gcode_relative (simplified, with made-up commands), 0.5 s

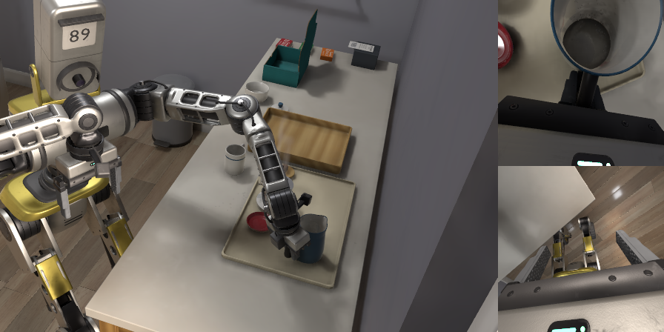R 317 -127 272, 0 0 -100, 0 -100 0, 110. L 583 271 45, 5 33 -94, 99 -15 0, 14. Base. Camera 1074 -564 1005, -50 63 -59, 73 68 10

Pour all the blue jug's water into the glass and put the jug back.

T2 G91 G1 X0.6 Y-0.2 Z-6.8 A0.4 B0.3 C-0.1 S35.4
